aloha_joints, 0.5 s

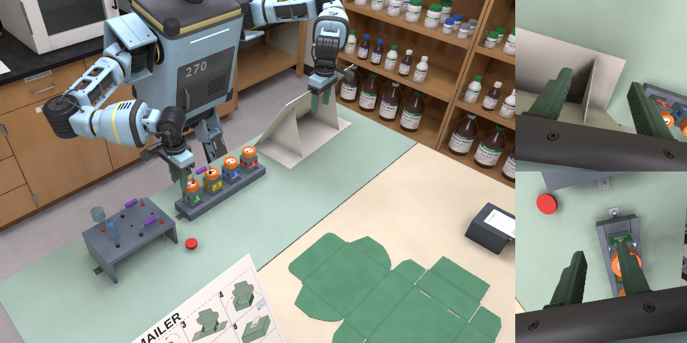R joints 80 70 -67 113 84 -94 131, 409 -375 182, 0 0 -100, -100 -1 0, 34. L joints 120 32 -104 92 -76 84 -115, 502 159 262, 0 0 -100, 12 -99 0, 62. Torso joints 493. Base. Camera 1244 -887 1044, -53 54 -65, 70 71 2
[2.094, 0.556, -1.823, 1.603, -1.330, 1.465, -2.016, 0.57, 1.400, 1.216, -1.164, 1.966, 1.459, -1.648, 2.282, 0.31, 0.493, 0.000, 0.000, 0.000]

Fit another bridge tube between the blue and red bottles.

[2.095, 0.556, -1.823, 1.603, -1.330, 1.465, -2.016, 0.57, 1.367, 1.275, -1.130, 1.628, 1.449, -1.600, 1.887, 0.31, 0.493, 0.000, 0.000, 0.000]
